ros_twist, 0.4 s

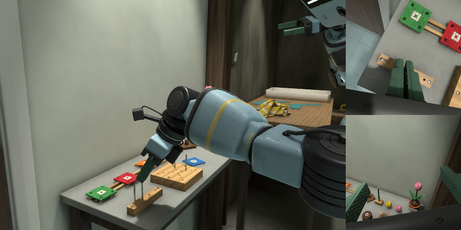R 387 -320 480, 94 29 -17, 33 -90 30, 110. L 582 448 82, 50 11 -86, 20 -98 -1, 3. Camera 234 955 362, 46 -86 -21, -88 -47 1

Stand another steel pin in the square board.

right_twist: {linear: {x: 0.000, y: 0.000, z: 0.000}, angular: {x: 0.00, y: 0.00, z: 0.00}}
right_gripper: {position: 0.110}
left_twist: {linear: {x: 0.016, y: -0.126, z: 0.099}, angular: {x: -0.01, y: -0.02, z: 0.00}}
left_gripper: {position: 0.000}
